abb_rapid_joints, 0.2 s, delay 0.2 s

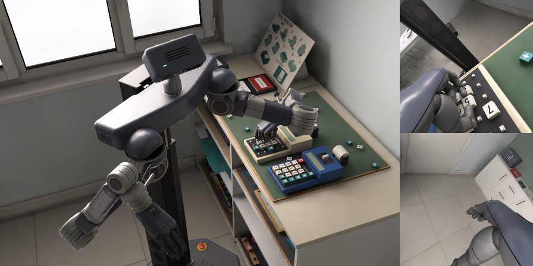R joints 104 69 -36 129 94 -109 15, 276 -365 320, 1 0 -100, 100 1 1, 96, tips 15 -12 123, 21 106 124, 4 106 125, -13 107 122, -28 104 102. L joints 22 80 111 94 -111 -87 120, 124 457 58, 0 0 -100, 60 80 0, 8, tips 18 -30 107, 18 -61 108, 6 -45 63, -10 -42 56, -22 -42 51. Torso joints 591. Base. Camera 940 -962 1406, -50 60 -62, 80 60 -7
T_ROB_R: MoveAbsJ [103.9,68.7,-36.4,129.4,94.2,-108.6,14.8], vmax, fine, tool0;
T_ROB_R: g_MoveTo 96.0;
T_ROB_R: Set_thumb [14.9,-12.0,123.1];
T_ROB_R: Set_index [21.1,105.7,124.2];
T_ROB_R: Set_middle [3.9,106.3,125.3];
T_ROB_R: Set_ring [-12.5,106.7,121.6];
T_ROB_R: Set_little [-28.1,104.4,102.2];
T_ROB_L: MoveAbsJ [22.1,79.6,111.2,94.0,-111.0,-86.9,119.7], vmax, fine, tool0;
T_ROB_L: g_MoveTo 8.2;
T_ROB_L: Set_thumb [17.8,-30.0,107.5];
T_ROB_L: Set_index [18.3,-61.2,108.1];
T_ROB_L: Set_middle [6.4,-45.1,63.0];
T_ROB_L: Set_ring [-9.8,-42.1,56.1];
T_ROB_L: Set_little [-21.9,-41.8,51.2];
Set_torso [591.2];
Set_base [0.0,0.0,0.0];

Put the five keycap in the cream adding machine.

T_ROB_L: MoveAbsJ [22.3,79.0,111.7,93.4,-110.3,-86.8,120.6], vmax, fine, tool0;
T_ROB_L: g_MoveTo 0.0;
T_ROB_L: Set_thumb [18.1,-39.1,102.9];
T_ROB_L: Set_index [20.0,-52.4,104.2];
T_ROB_L: Set_middle [6.5,-44.8,63.2];
T_ROB_L: Set_ring [-9.9,-41.9,56.1];
T_ROB_L: Set_little [-21.5,-41.8,51.2];
